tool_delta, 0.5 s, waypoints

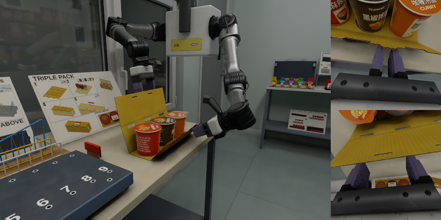R -86 126 858, 17 98 -11, -53 0 -85, 72. L 123 262 726, -74 48 47, 53 0 85, 13. Base. Camera 321, 0 24 97, 100 0 0

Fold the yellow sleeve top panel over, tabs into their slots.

R534501494500528500500 L506499501500502500500 B500500500
